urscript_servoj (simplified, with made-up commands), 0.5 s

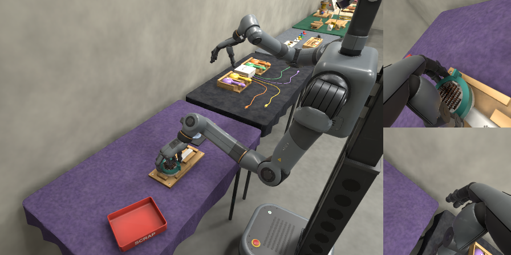R joints 42 50 -28 124 43 -98 54, 571 -167 335, 0 0 -100, 100 0 0, 96, tips 17 -13 122, 29 106 124, 6 107 125, -18 107 121. L joints 8 12 -11 94 -22 -88 73, 548 336 49, 1 0 -100, -47 -88 0, 77, tips 16 -1 124, 28 -94 124, 6 -95 124, -14 -43 56. Torso joints 677. Camera 55 984 825, 42 -70 -58, -85 -53 2
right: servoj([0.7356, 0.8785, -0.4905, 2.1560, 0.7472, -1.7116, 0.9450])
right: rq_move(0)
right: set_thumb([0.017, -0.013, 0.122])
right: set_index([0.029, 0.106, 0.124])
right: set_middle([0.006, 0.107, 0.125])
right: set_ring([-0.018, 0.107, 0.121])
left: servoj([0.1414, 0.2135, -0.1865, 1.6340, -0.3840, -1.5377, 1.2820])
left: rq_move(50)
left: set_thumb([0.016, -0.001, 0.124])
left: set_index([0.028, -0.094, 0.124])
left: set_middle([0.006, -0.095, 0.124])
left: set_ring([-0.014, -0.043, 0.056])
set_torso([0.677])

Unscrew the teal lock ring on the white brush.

right: servoj([0.7389, 0.8766, -0.4921, 2.1512, 0.7481, -1.7113, 0.9439])
left: servoj([0.1820, 0.2164, -0.2089, 1.5767, -0.3883, -1.6134, 1.4061])
left: rq_move(88)
left: set_thumb([0.020, -0.031, 0.123])
left: set_index([0.027, -0.079, 0.125])
left: set_middle([0.006, -0.079, 0.124])
left: set_ring([-0.013, -0.043, 0.056])
